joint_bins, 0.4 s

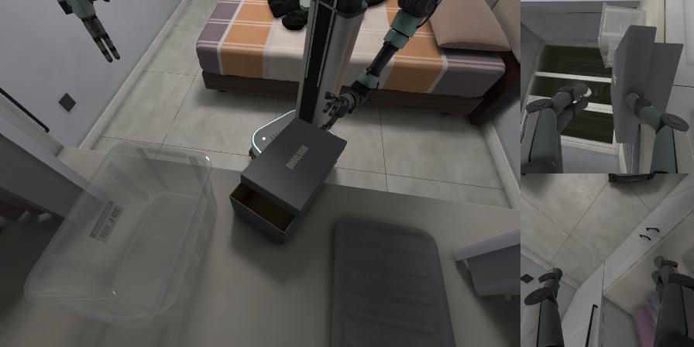R joints 58 0 57 0 -115 -90, 656 -238 314, 0 0 -100, 0 100 0, 126, tips 0 -75 146, 12 74 147, -12 74 147. L joints -57 2 86 15 70 -6, 172 301 131, 97 22 14, 14 3 -99, 55, tips 0 37 145, 12 -35 146, -12 -36 147. Torso joints 693. Camera 659 647 731, -27 -44 -86, -82 57 -3

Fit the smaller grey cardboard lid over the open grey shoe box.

128 128 128 128 128 128 255 128 128 128 128 128 128 128 128 128 129 128 131 129 124 127 113 128 128 128 128 128 128 128 128 128 128
